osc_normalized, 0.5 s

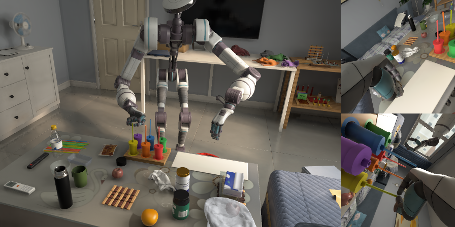R 691 -295 233, 94 -34 -5, 34 93 14, 0, tips 24 45 133, 27 70 136, 9 55 84. L 799 209 219, 0 0 -100, -77 64 0, 21, tips 21 -37 153, 30 -79 155, 6 -79 155. Camera 2145 -167 967, -91 7 -41, 6 100 3

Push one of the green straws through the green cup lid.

[0.000, 0.000, 0.000, 0.000, 0.000, 0.000, 0.91, 0.000, -0.016, 0.000, 0.000, 0.020, -0.006, 0.000, -0.004, 0.042, 0.000, 0.000, 0.000, 0.000, 0.000, 0.000, 0.63, 0.000, 0.000, 0.000, 0.000, 0.000, 0.000, 0.000, 0.000, 0.000]
